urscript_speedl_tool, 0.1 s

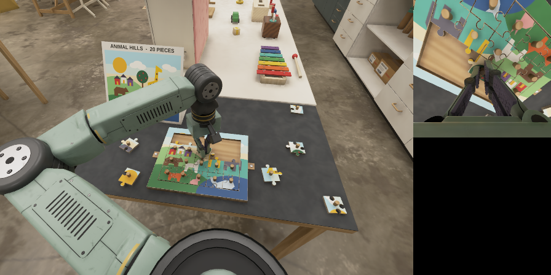R -8 497 383, 0 100 0, -90 0 -43, 8. Base. Camera 531, 0 75 66, 100 0 0

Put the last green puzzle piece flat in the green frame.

speedl(in_tool([-0.002, 0.000, -0.004, 0.01, -0.02, 0.00]), a=5)
rq_move(199)
set_base([0.000, 0.000, 0.00])
